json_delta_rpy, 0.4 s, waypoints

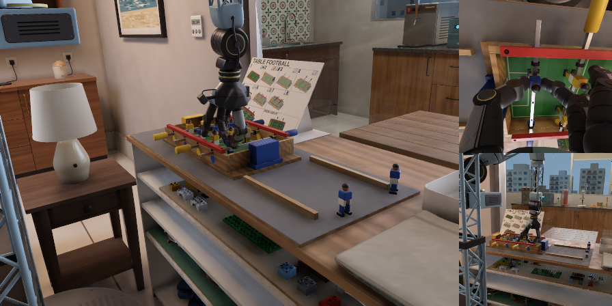R 561 -136 89, -1 9 -100, -7 99 9, 15, tips 0 -21 175, 30 100 175, 0 17 177, -30 99 175. Base. Camera 53 -1098 420, 44 84 -32, 88 -48 -6

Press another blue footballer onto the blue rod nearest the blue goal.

{"arm": {"position": {"x": 0.1, "y": 0.2, "z": -8.3}, "rotation": {"roll": 0.0, "pitch": -0.1, "yaw": 0.0}, "grip": 0.00, "thumb": {"thumb_x": 0.0, "thumb_y": 16.7, "thumb_z": -6.5}, "index": {"index_x": 0.0, "index_y": -0.2, "index_z": 0.1}, "middle": {"middle_x": 0.0, "middle_y": -25.8, "middle_z": -11.9}, "ring": {"ring_x": 0.0, "ring_y": -0.2, "ring_z": 0.1}}}
